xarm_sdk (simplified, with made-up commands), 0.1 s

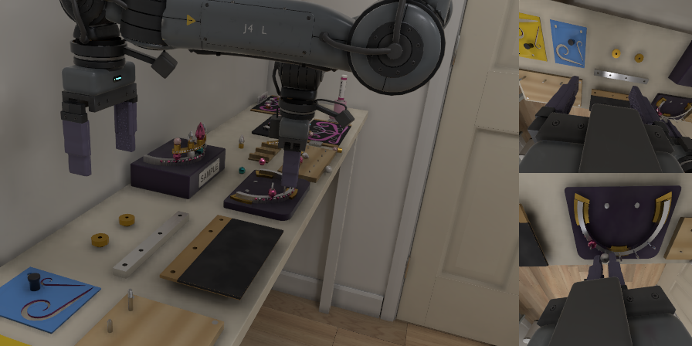R 231 -29 882, 0 0 -100, 17 -99 0, 14. L 426 269 991, 0 0 -100, 0 -100 0, 94. Base. Camera 29 817 1247, 27 -88 -38, -94 -33 8
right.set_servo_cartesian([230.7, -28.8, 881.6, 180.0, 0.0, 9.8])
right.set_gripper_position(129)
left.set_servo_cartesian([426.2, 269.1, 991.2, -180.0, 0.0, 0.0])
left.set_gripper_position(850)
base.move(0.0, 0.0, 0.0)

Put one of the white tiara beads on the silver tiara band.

right.set_servo_cartesian([230.6, -28.7, 876.0, 180.0, 0.0, 9.9])
right.set_gripper_position(0)
